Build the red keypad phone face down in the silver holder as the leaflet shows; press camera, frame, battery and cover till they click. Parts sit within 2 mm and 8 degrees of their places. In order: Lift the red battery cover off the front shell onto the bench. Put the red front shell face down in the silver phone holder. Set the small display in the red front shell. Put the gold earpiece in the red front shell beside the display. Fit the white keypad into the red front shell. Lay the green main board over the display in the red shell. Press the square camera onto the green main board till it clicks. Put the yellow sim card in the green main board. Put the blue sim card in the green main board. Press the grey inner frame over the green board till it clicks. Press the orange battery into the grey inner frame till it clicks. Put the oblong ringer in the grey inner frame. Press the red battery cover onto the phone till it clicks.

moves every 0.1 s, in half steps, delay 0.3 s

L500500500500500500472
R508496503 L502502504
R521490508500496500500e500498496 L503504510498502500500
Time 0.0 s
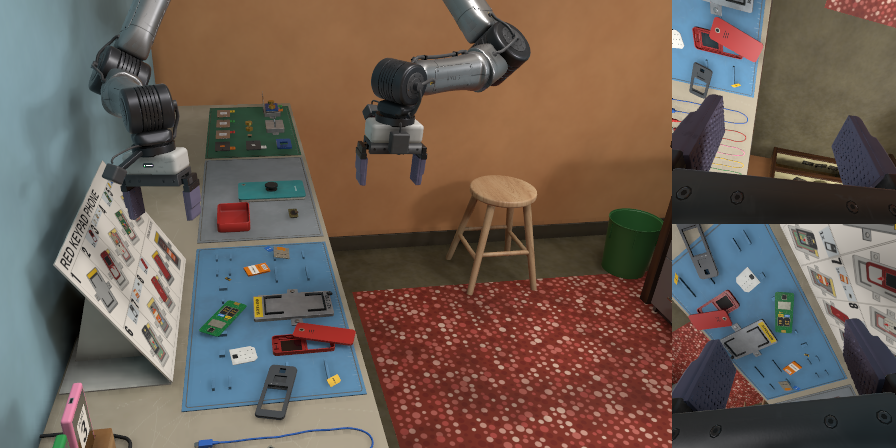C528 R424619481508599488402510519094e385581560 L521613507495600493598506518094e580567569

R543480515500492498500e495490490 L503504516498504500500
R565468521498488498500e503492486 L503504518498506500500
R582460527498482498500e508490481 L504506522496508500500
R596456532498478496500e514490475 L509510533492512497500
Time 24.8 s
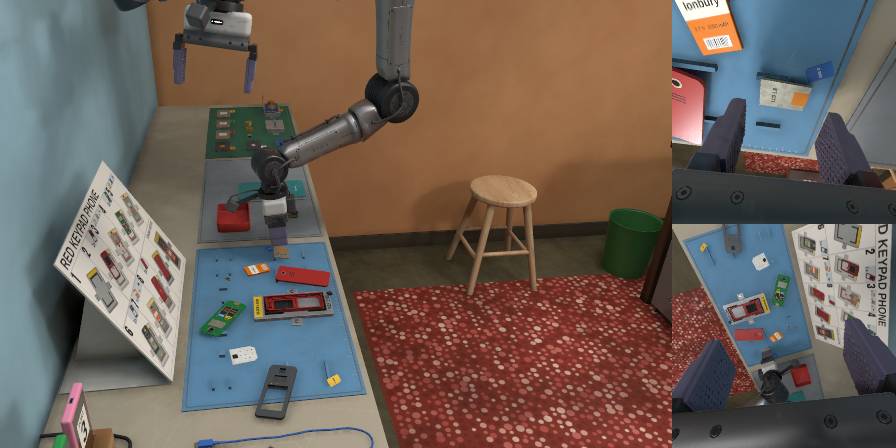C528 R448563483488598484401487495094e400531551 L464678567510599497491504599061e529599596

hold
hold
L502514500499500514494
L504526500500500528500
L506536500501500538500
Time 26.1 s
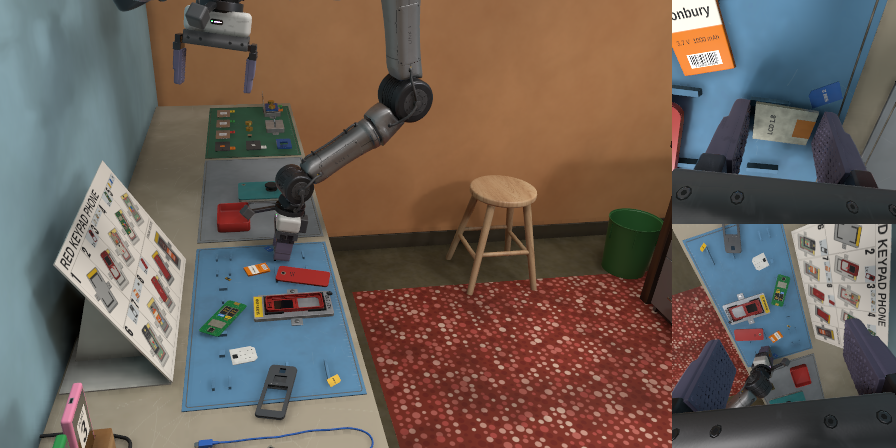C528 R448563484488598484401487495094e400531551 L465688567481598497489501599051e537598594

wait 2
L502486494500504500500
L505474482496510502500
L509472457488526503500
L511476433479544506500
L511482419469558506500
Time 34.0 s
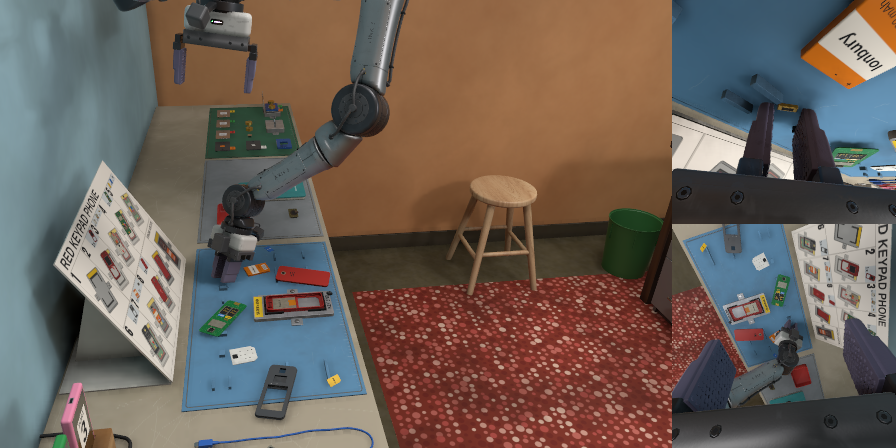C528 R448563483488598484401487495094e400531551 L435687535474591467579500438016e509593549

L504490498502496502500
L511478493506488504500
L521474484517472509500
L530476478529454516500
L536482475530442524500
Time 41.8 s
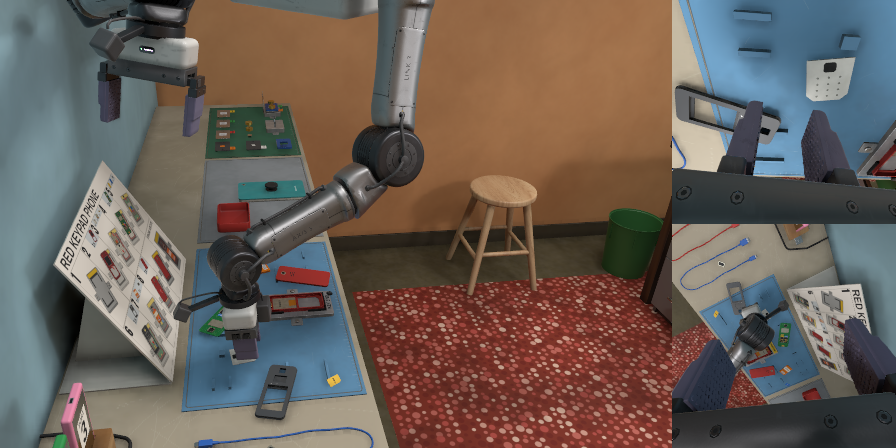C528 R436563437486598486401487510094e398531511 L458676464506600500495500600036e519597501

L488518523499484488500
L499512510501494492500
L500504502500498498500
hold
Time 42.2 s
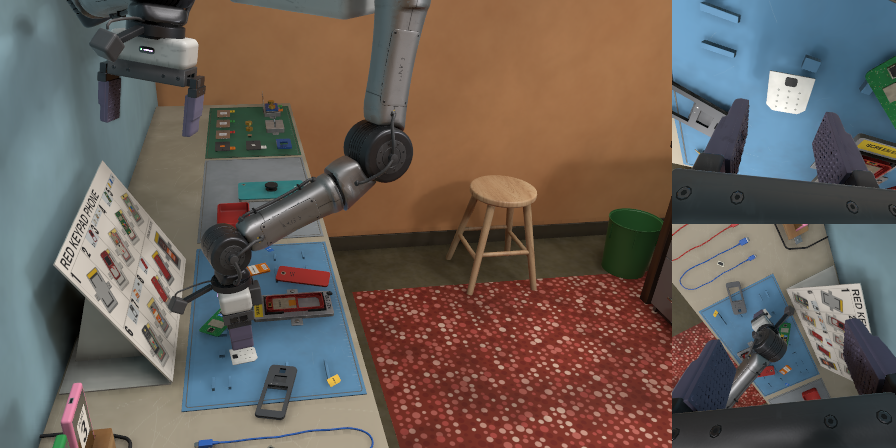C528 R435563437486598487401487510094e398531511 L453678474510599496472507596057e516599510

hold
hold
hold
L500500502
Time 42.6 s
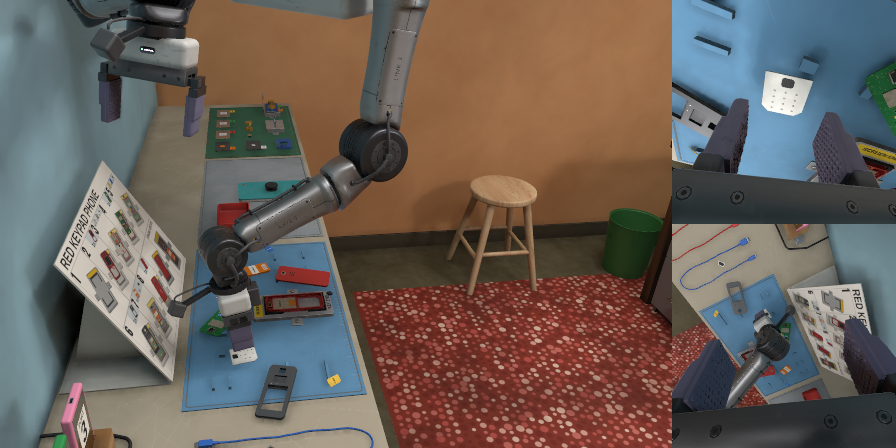C528 R436563437486598486401487510094e398531511 L453679474512599496470508595057e513599511

L500500504
hold
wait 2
L487510493502500504494
L475522488503500510500
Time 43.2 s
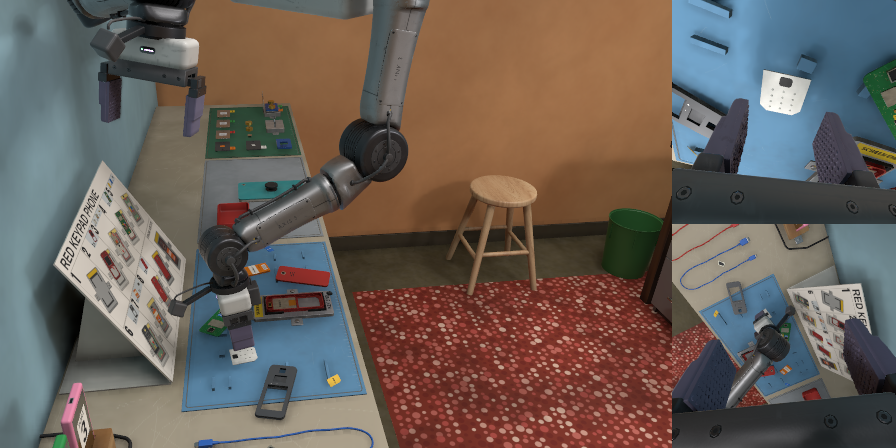C528 R436563437486598486401487510094e398531511 L453679475512599496470508595057e513599511

L467534485505500516500
L469542485507500519500
L481534490
L490522495502500504500
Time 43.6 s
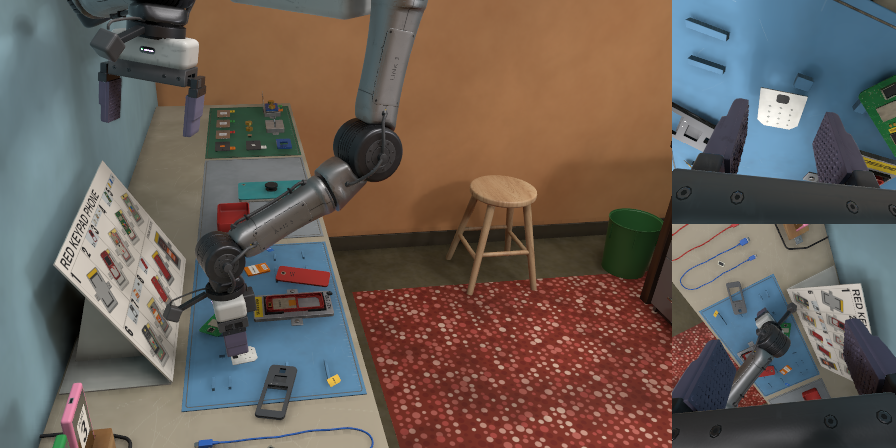C528 R435563437486598486401487510094e398531511 L449682473507600497470505595057e510598510

L498512500
L500506500
hold
hold
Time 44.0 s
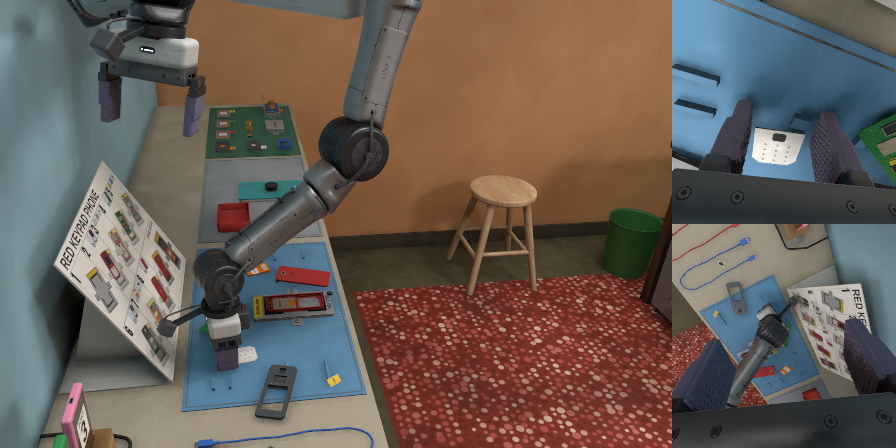C528 R436563437486598486401487510094e398531511 L446689472500600500470500595051e504596506

L500500500500500500489
hold
hold
hold
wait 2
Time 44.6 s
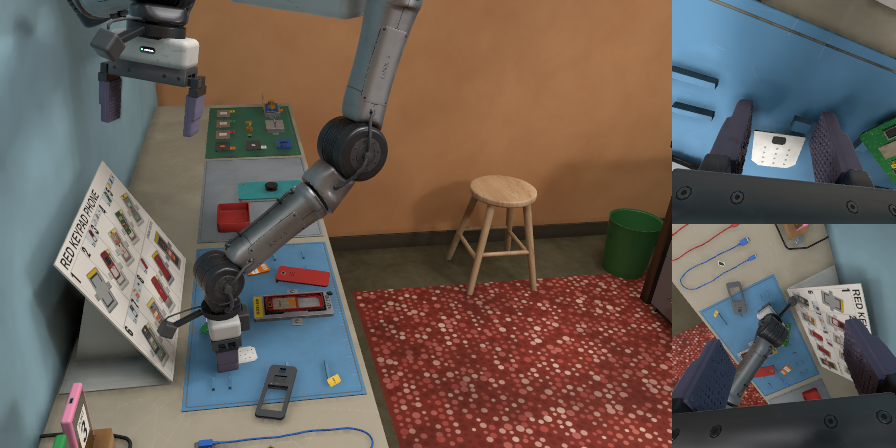C528 R436563437486598486401487510094e398531511 L446689472500600500470500595051e503596505

hold
hold
L502486502
L506472506498502504500
L520462524491502515500
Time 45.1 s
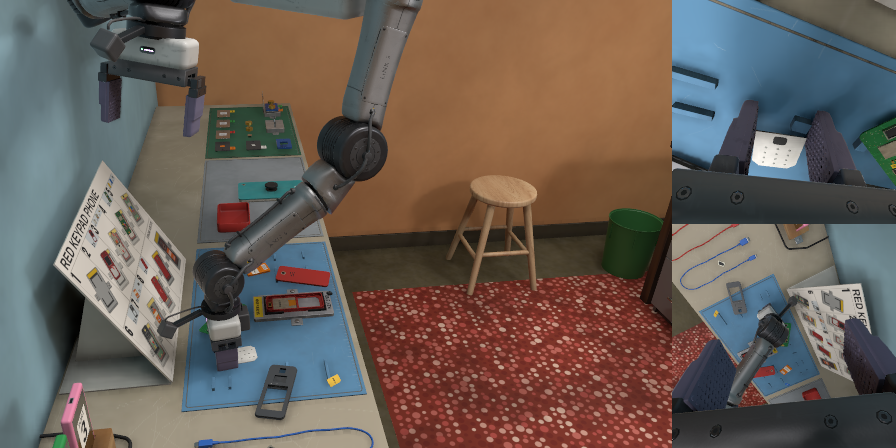C528 R436563437486598486401487510094e398531511 L446689472500600500470500595043e503596505

L535456545486504527500
L549460568481508535500
L554470579481510537500
L559480587488510527500
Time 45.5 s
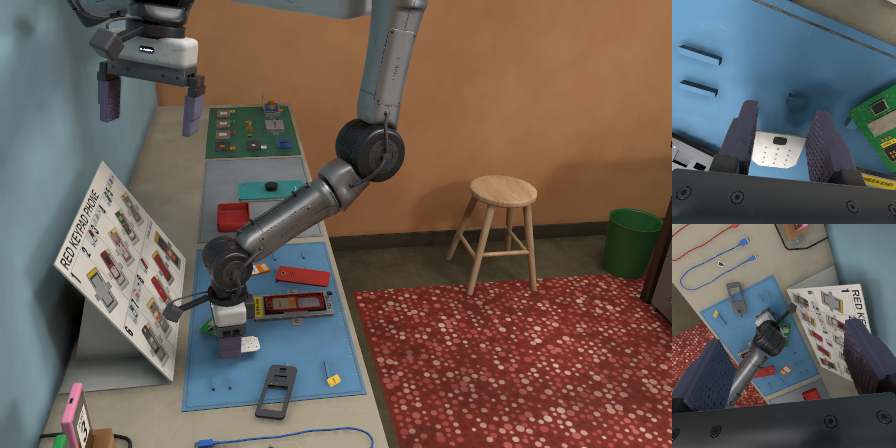C528 R435563437486598486401487510094e398531511 L448683475493600496471502596043e512598510

L561486587499510512500
L559494587510512501500
L559504587517512493500
L556514579517510491500
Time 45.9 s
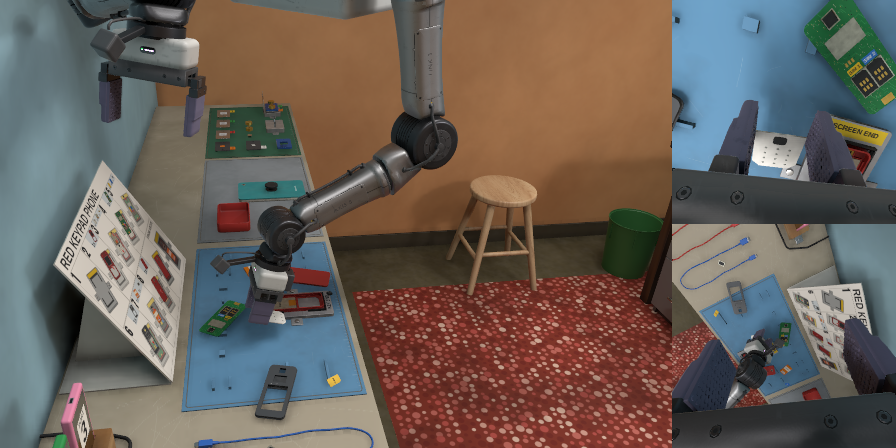C528 R436563437486598487401487510094e398531511 L460677492471595487477506597043e538599527

L547520568513508493500
L531524543506504496500
L515524519
L504516506
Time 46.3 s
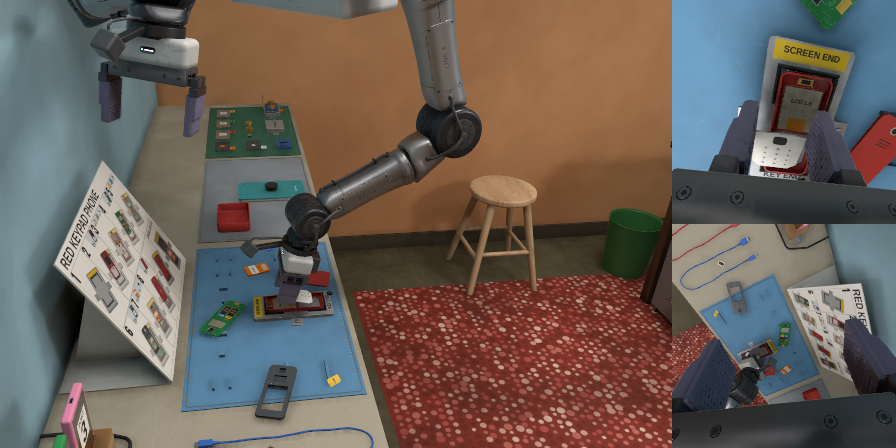C528 R436563437486598486401487510094e398531511 L472678509475597499485497599043e551595534

hold
hold
hold
L498500498502500498500
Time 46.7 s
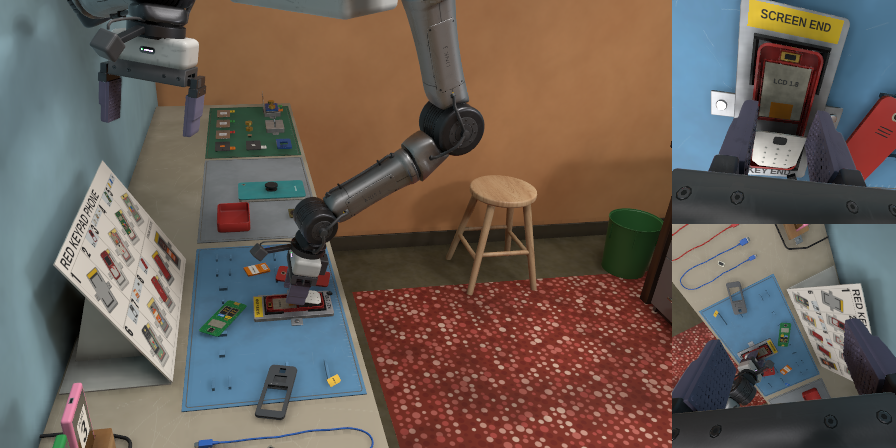C528 R436563437486598486401487510094e398531511 L476682513476597501486495599043e553594536

L496500498504498498500
L498504498
L500508500
L500508500
L500506500
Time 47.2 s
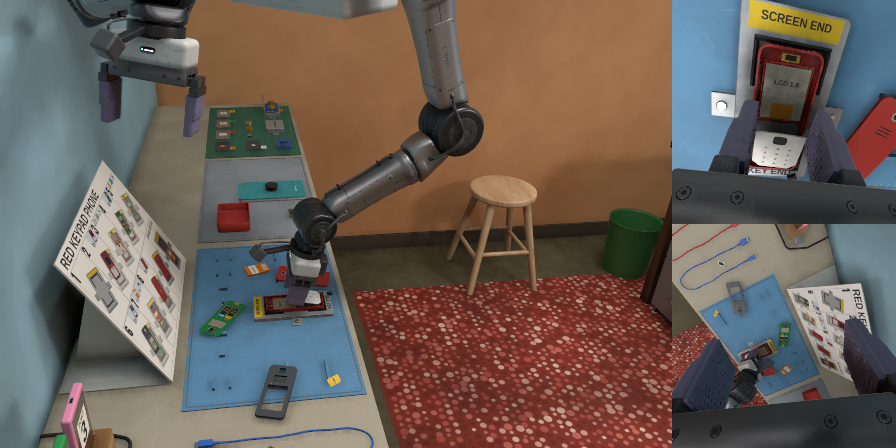C528 R436563437486598486401487510094e398531511 L475682513476597503485494599043e552595535

L500502498
hold
L500500496
hold
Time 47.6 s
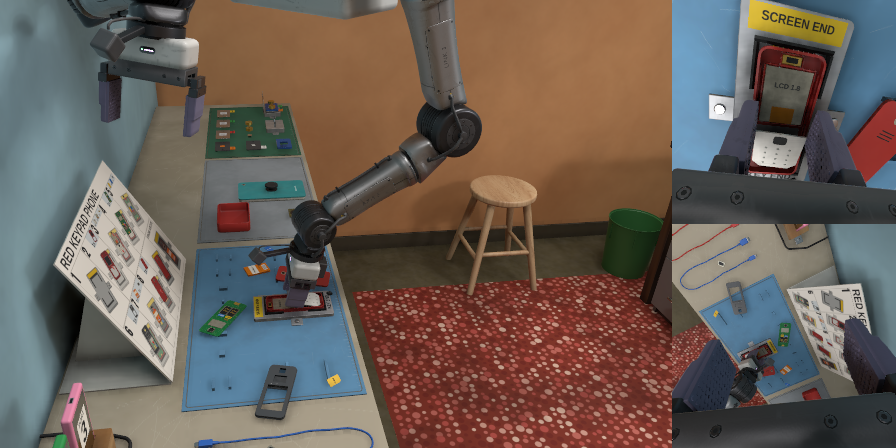C528 R436563437486598486401487510094e398531511 L475684513476597503485493599043e551595535

L500500498
L500500500500500500506
hold
hold
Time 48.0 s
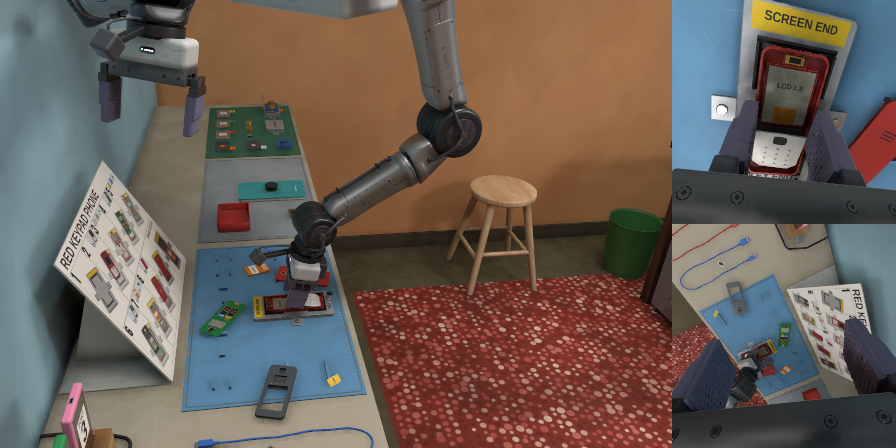C528 R436563437486598486401487510094e398531511 L475684513476597503485494599043e552595534

hold
L500498500
L500494500
L500488500500500498500
L500482500498500494500
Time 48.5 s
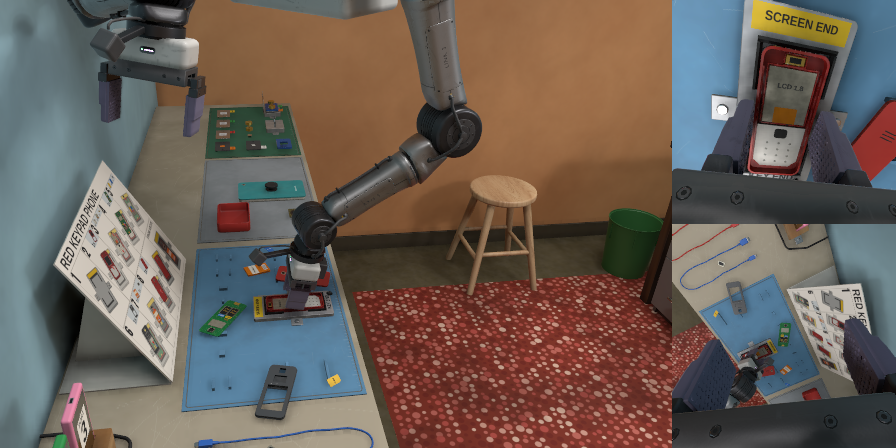C528 R436563437486598486401487510094e398531511 L475684513476597503485494599049e552595534

L500480500499500488500
L500482500497500484500
L498486500497500482500
L498492500499500488500
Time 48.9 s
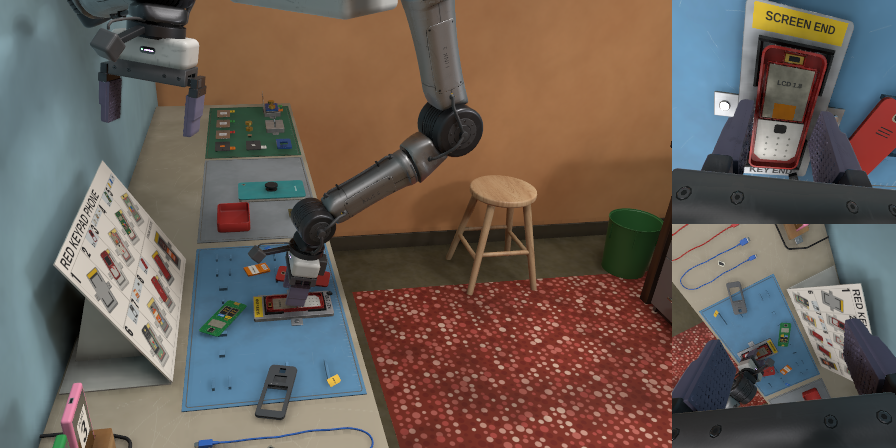C528 R436563437486598486401487510094e398531511 L475681512478598502485494599049e552595535

hold
L502500498500500498500
hold
hold
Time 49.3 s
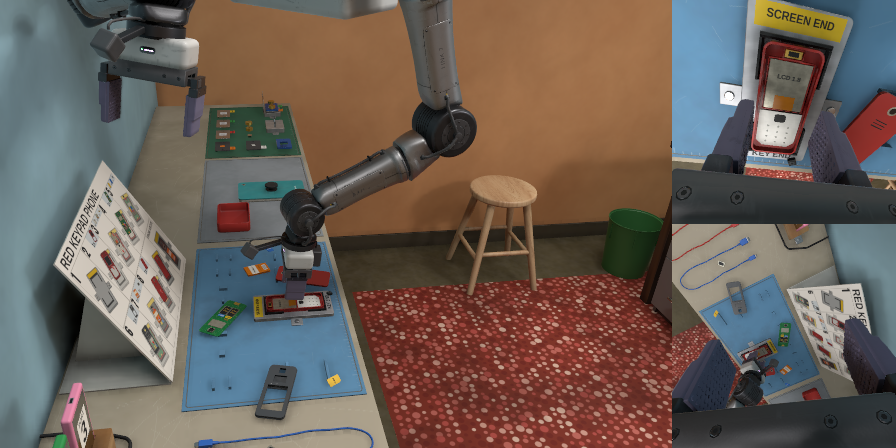C528 R435563437486598486401487510094e398531511 L475678513489599501484497599049e549596536

L512508503500500498464
L522516506498500496500
L518514505
hold
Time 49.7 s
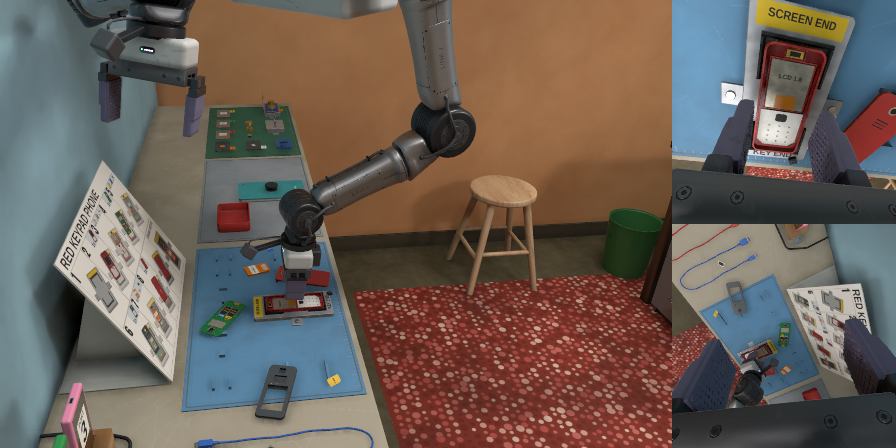C528 R436563437486598486401487510094e398531511 L475678512490599501484497599049e549596536

hold
hold
hold
L502502500500502498500
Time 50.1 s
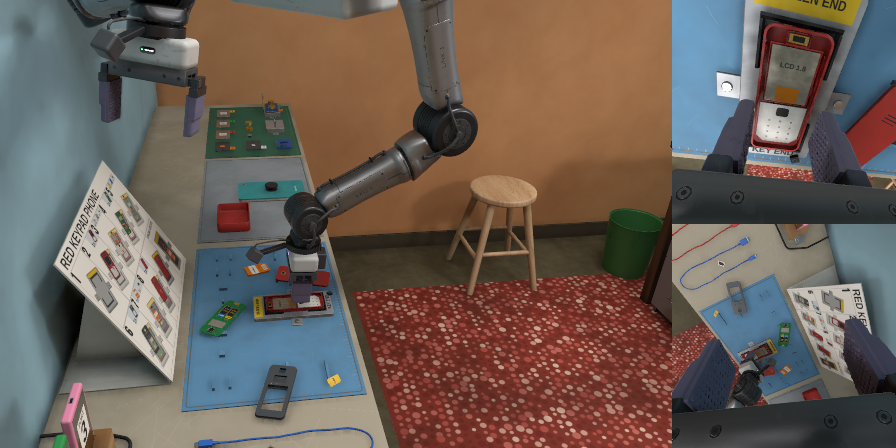C528 R436563437486598486401487510094e398531511 L478680513492600500484498599049e550595536

L516514501498502496500
L528526504499502492500
L526526506
L514520503
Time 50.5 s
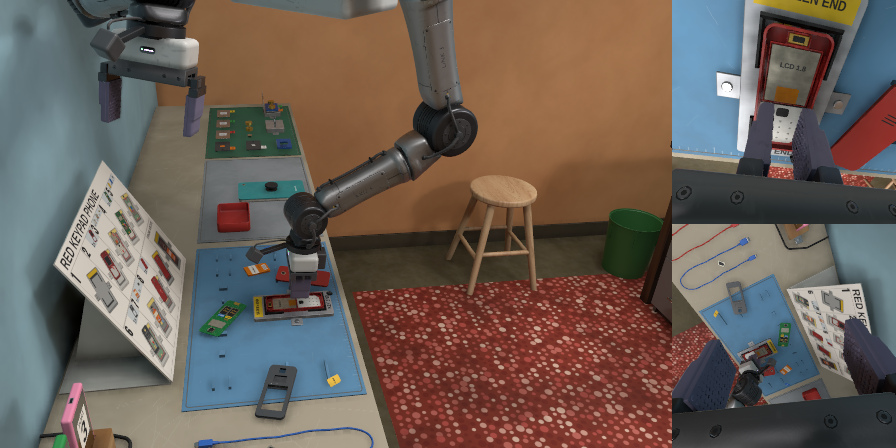C528 R436563437486598486401487510094e398531511 L478681513492600501485498599015e550595536

L506514500
L502510500
L500504500
hold
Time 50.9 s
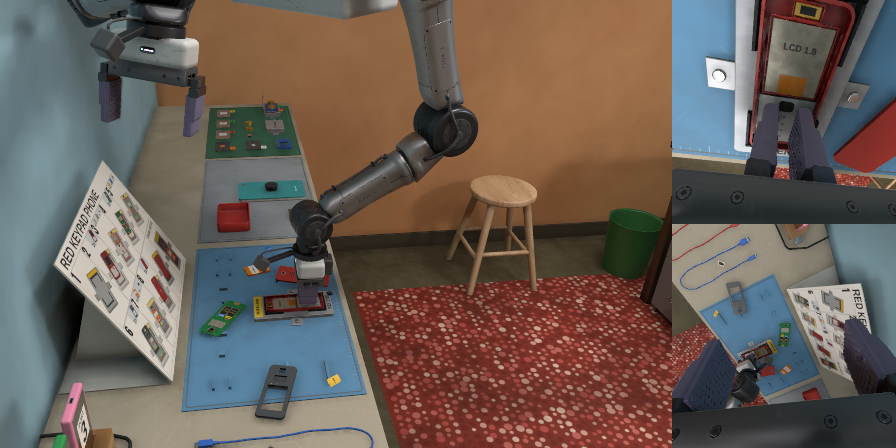C528 R436563437486598486401487510094e398531511 L483686514496600500485499599013e550595536

L502504500
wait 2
L504504500
L504502500
L504500500
L502496502
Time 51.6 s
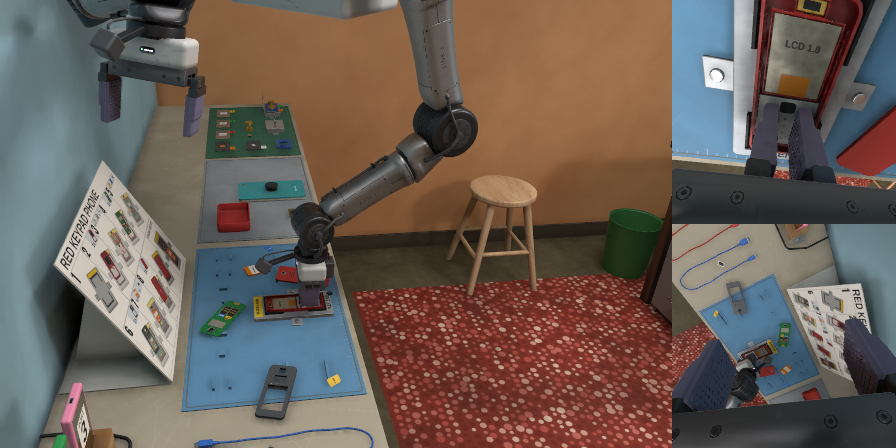C528 R436563437486598486401487510094e398531511 L483687514496600500485499599013e550595536

L500492502
L498486500
L500482500500500498523
L500480500
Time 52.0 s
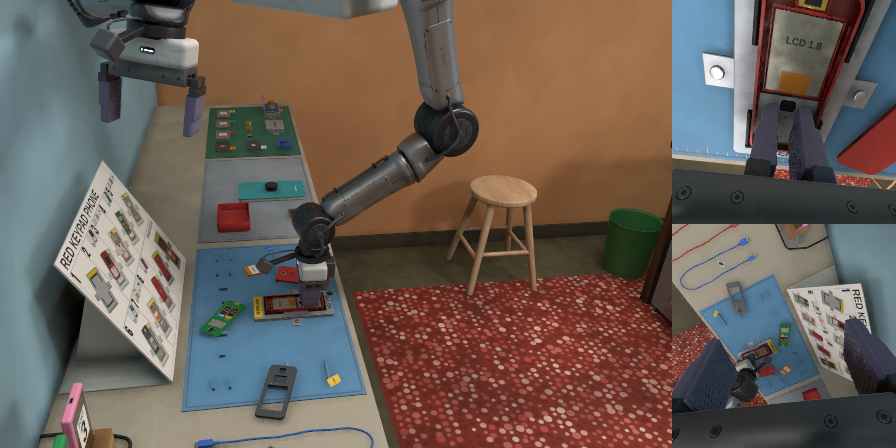C528 R436563437486598486401487510094e398531511 L484686514496600500485499599013e551595536

L500482500
L500490500
hold
hold
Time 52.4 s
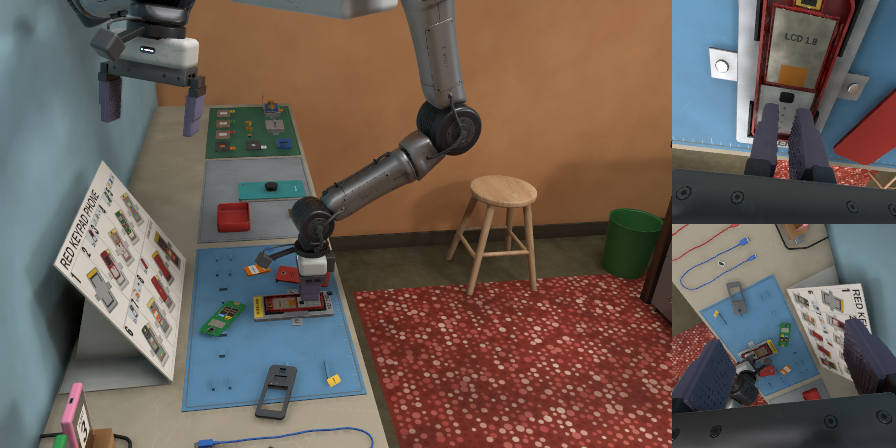C528 R436563437486598486401487510094e398531511 L484683514497600500485499599016e552595537

hold
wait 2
L494488498498502502500
L487476493498508504500
L471474486493526511500
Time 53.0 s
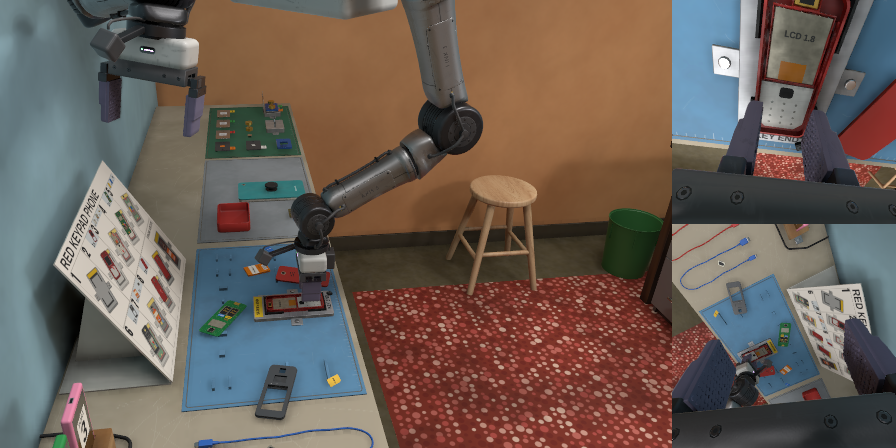C528 R436563437486598486401487510094e398531511 L484682514497600500485499599036e552594537

L458478477488544521500
L452486474482554529500
L452490474478560530500
L454494478474564524500
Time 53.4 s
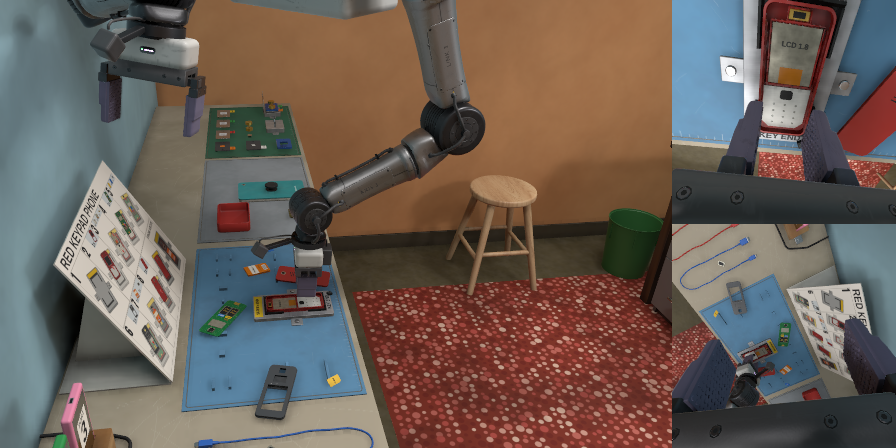C528 R436563437486598486401487510094e398531511 L481678513493600498494502600036e554594535

L454496476473566516500
L454498478473566506500
L454498476472568500500
L456498478472568496500
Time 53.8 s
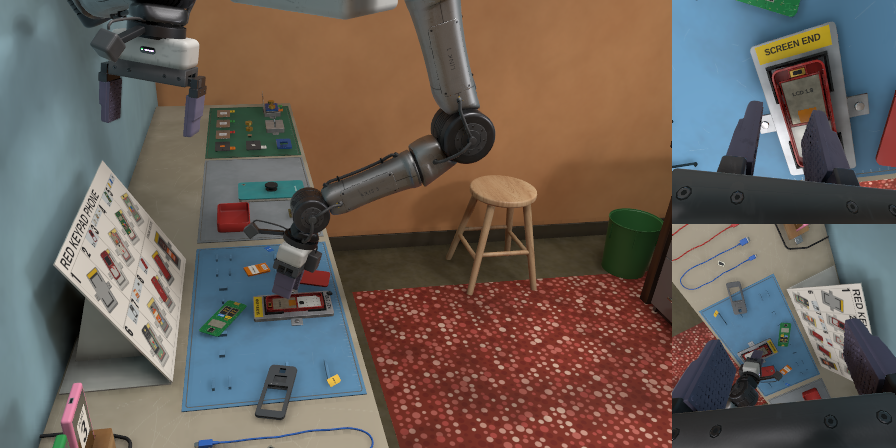C528 R436563437486598486401487510094e398531511 L470675507470595490535520591036e556594523

L458498479473566492500e459502439
L456500476475566490500e451500440
L454502476475568486500
L452502476479568482500
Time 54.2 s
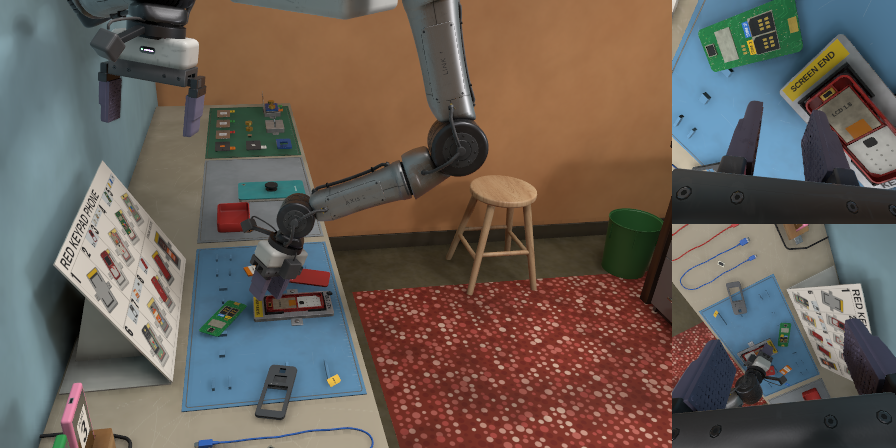C528 R436563437486598486401487510094e398531511 L460675503464592488574536557036e550595508

L450502476482566478500
L448504474486562479500
L448506476489556481500
L458508479491542487500
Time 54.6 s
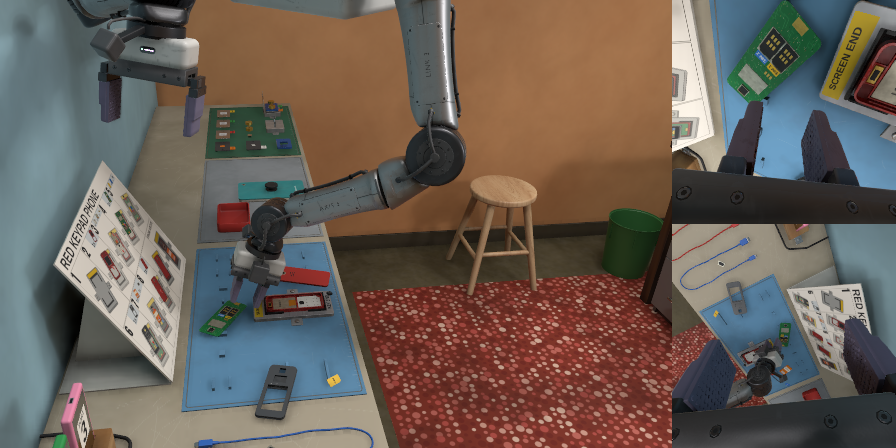C528 R436563437486598486401487510094e398531511 L450675498467594489594534507036e538594494

L471508486494526494500
L488506495498514498500
hold
hold
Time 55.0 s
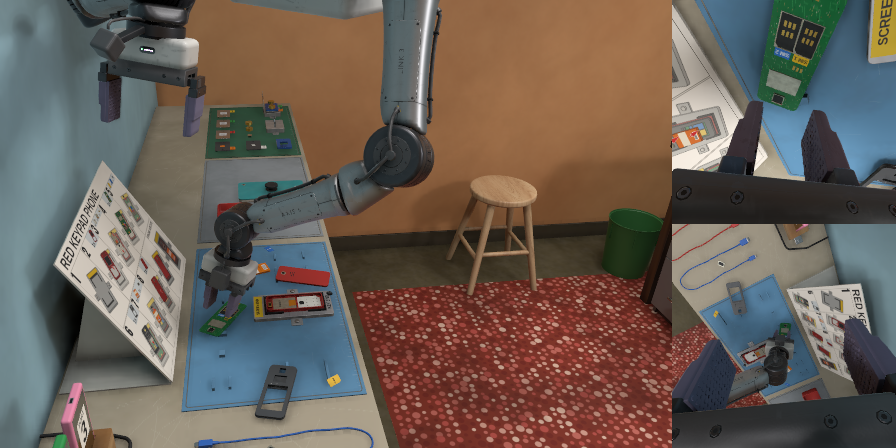C528 R435563437485598486401487510094e398531511 L440676492476597491592520466036e521591484

hold
L494512494503498488483
L489522489508500481500
L487514491505500486500
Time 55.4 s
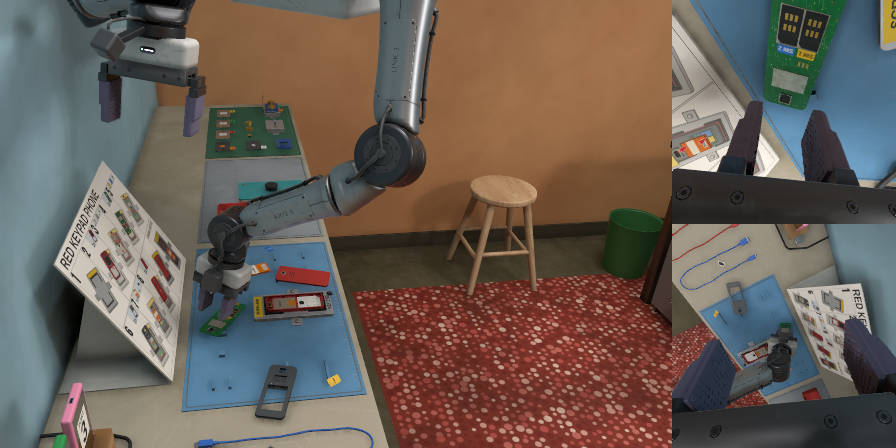C528 R436563437486598486401487510094e398531511 L438677492476597492590519460036e518591483

L496508496503500490500
L498522494507500483500
L489534489510500473500
L487530491508500481500
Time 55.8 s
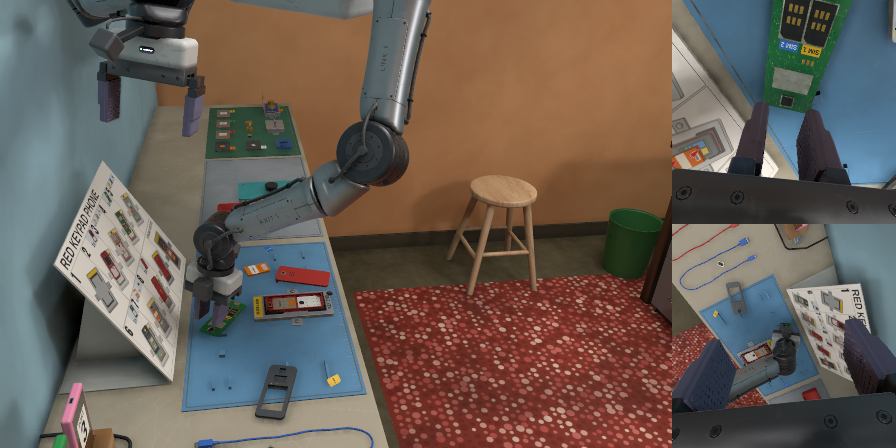C528 R435563437486598486401487510094e398531511 L436680490486599495591511461023e512590483

L496522498503500492500
L506514498
L500506500500500500490
hold
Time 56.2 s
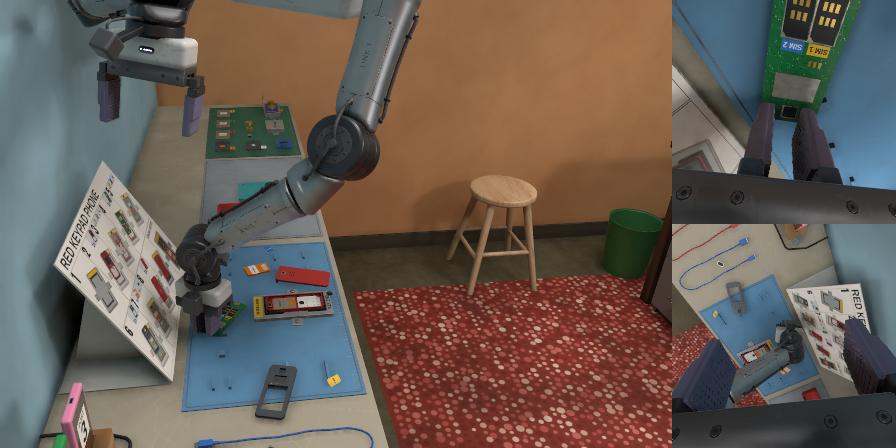C528 R435563437485598487401487510094e398531511 L435686488500600500592501461019e500589487

hold
hold
hold
hold
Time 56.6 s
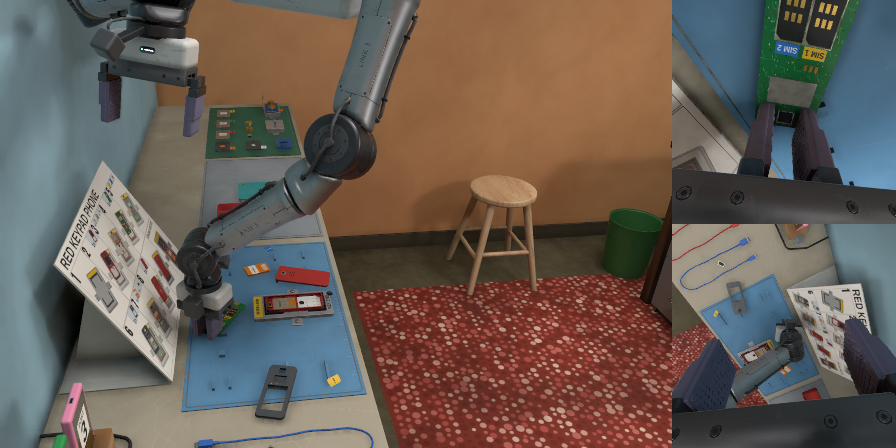C528 R436563437486598486401487510094e398531511 L435687488500600500592500461019e498589488

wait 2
L502488502
L504474504498502502500
L515460511493516511500
L530456522488532523500
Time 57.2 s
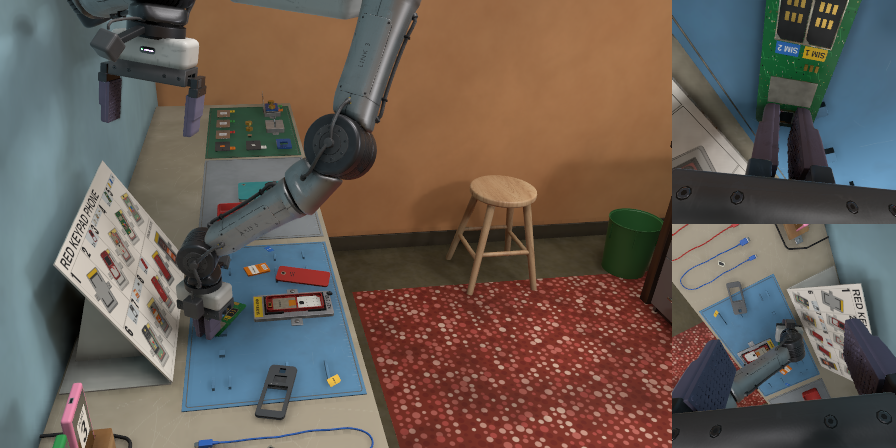C528 R436563437486598486401487510094e398531511 L435687488500600500592500461012e498589488

L545464534484546529500
L553474542482556527500
L554484548485564515500
L558492551486568499500
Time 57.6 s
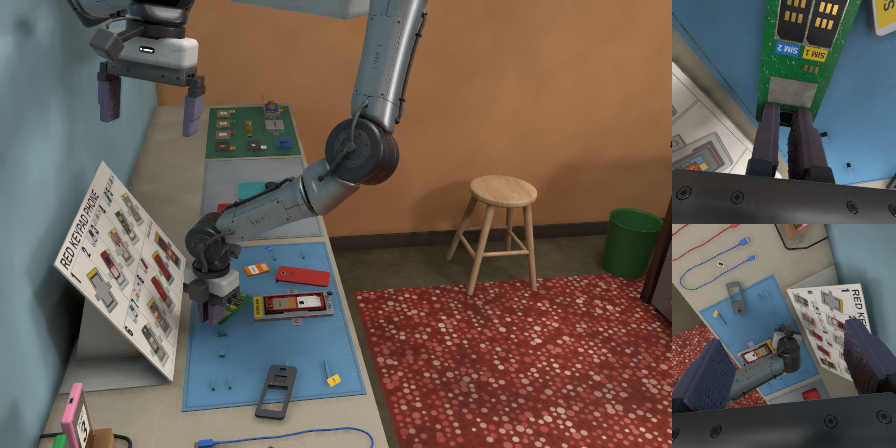C528 R435563437486598486401487510094e398531511 L438680491491600496586505450012e510589482

L556502549491566485500
L556508547494562473500
L551518540496550470500
L541526535500538474500
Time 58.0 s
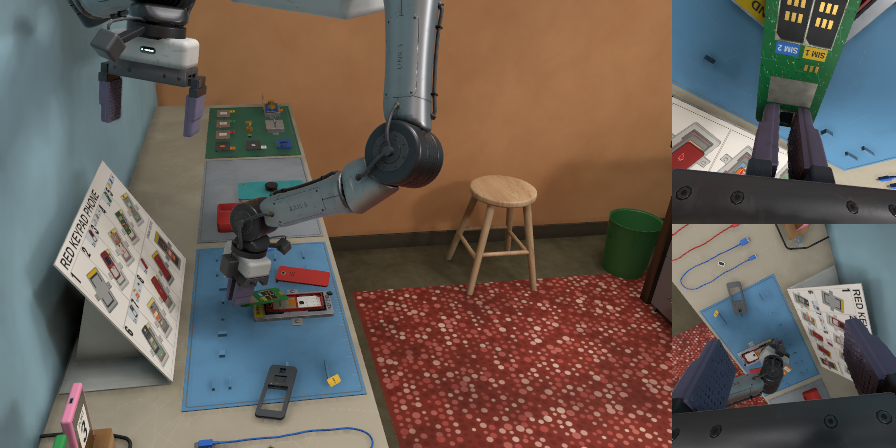C528 R436563437486598486401487510094e398531511 L450676501478597492554505416012e524587476

L526528524501522484500
L511522509500508494500
L504512502500502498500
hold
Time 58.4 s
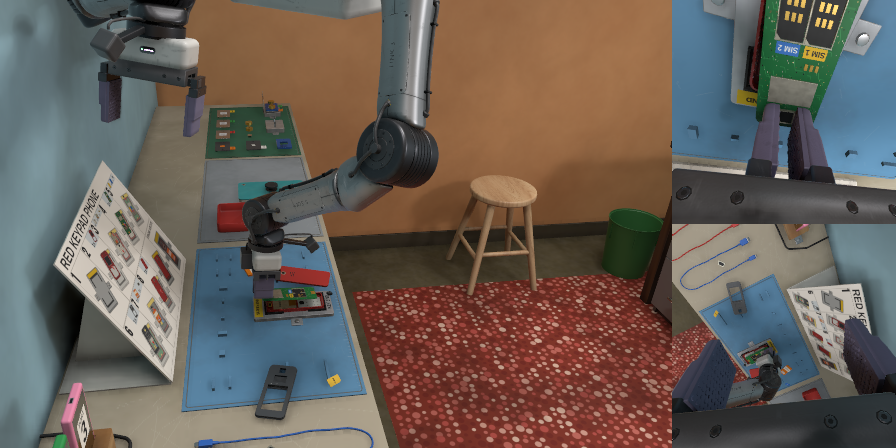C528 R436563437486598486401487510094e398531511 L461679510494600495519496402012e519586475

hold
hold
L498500498500498502500
L498500496500498504500
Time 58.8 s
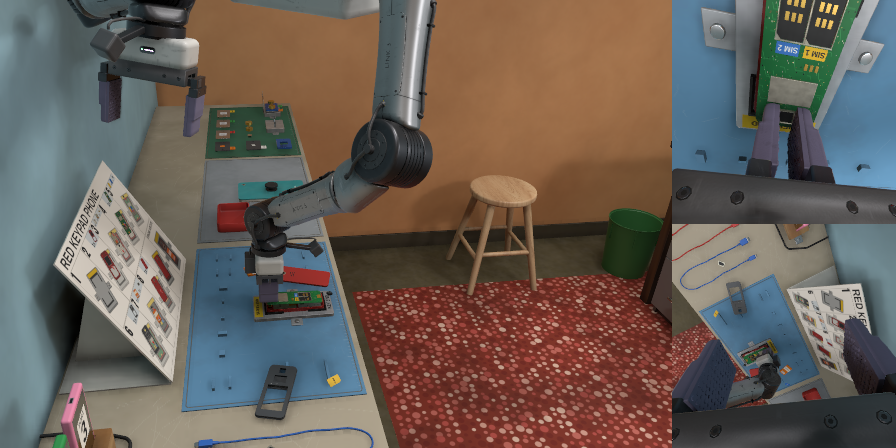C528 R436563437486598486401487510094e398531511 L463682511497600495515496401012e518587476

L500502496
L500506498
L500508500
L500508500
L502504502
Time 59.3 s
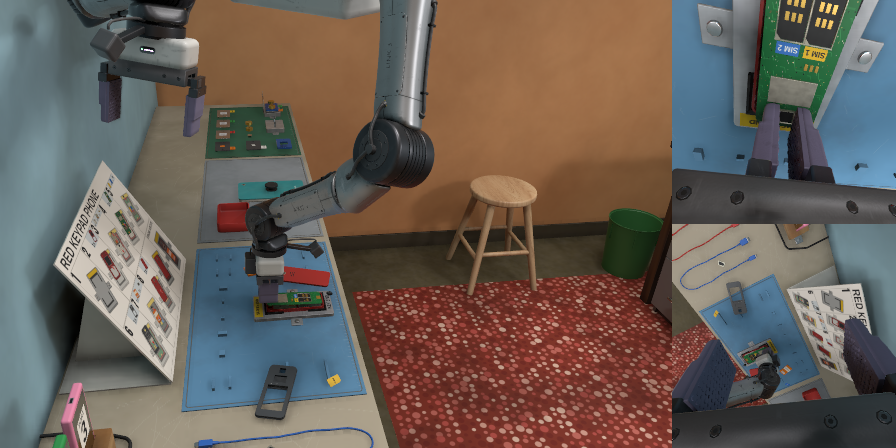C528 R436563437486598486401487510094e398531511 L462683510495600495516496401012e519587476

hold
L504500502
L506500502
L504502502502500500500
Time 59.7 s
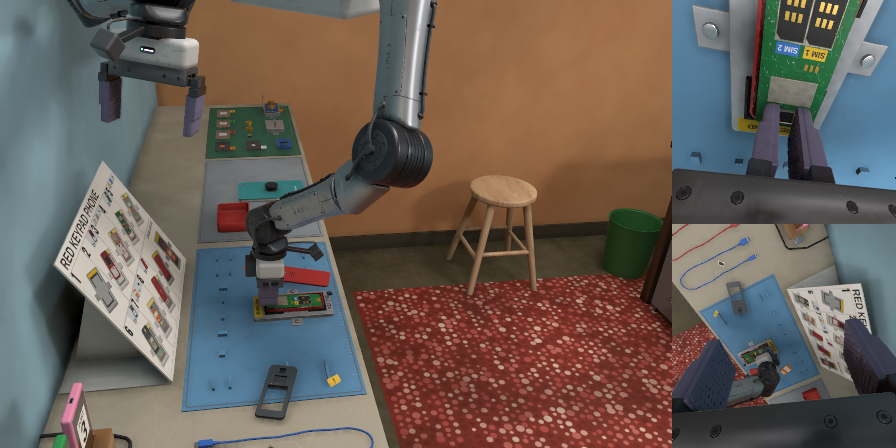C528 R436563437486598486401487510094e398531511 L462684510495600495516496401012e518588477

L502504502504500500500
L502506500506500498500
L500508498506498496506
L500506498504498496500
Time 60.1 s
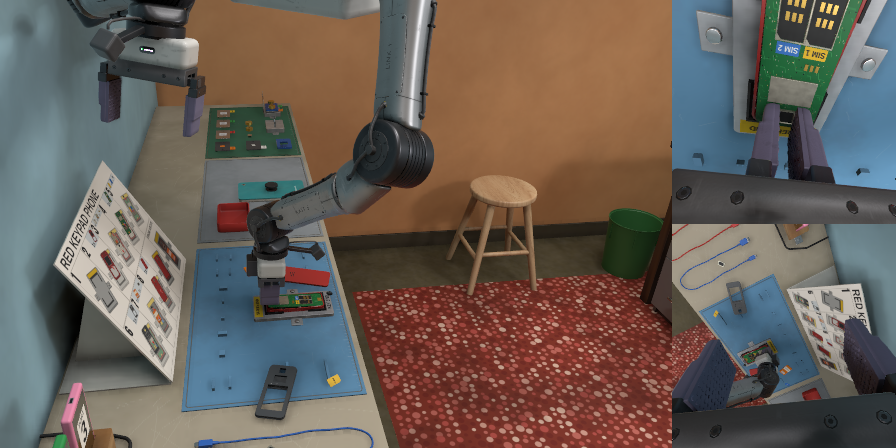C528 R435563437486598486401487510094e398531511 L463684511495600496516496401012e519588477

hold
hold
L500498500
L500494500
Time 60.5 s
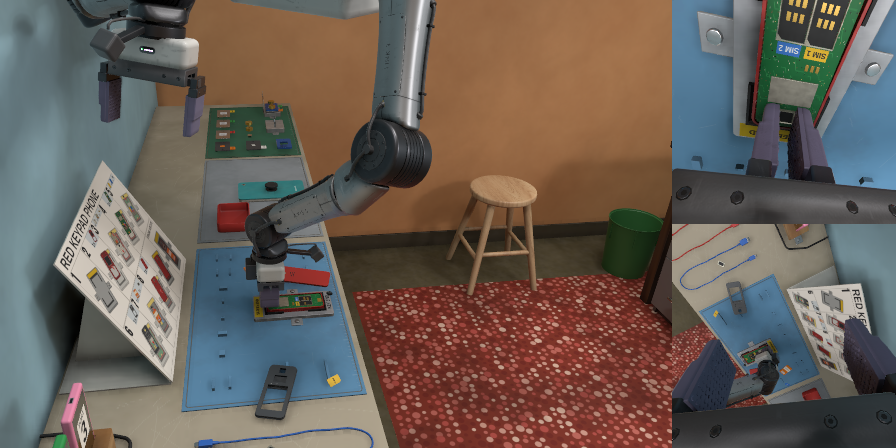C528 R436563437486598486401487510094e398531511 L463685511497600499516500401012e518587477

L500488500500500500518
L500482500
L500478500
L500480500
